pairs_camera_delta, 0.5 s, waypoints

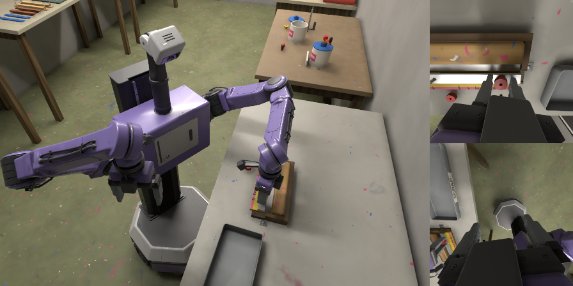R -199 143 769, -1 71 70, -100 -7 5, 94. L 166 179 984, -1 71 70, -44 63 -64, 36. Base. Camera 871, 1 -71 -70

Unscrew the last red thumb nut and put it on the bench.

R: position x=+0 y=+0 z=+0 | L: position x=+0 y=+0 z=+1 rotation rx=-0.2 ry=+10.7 rz=+10.5
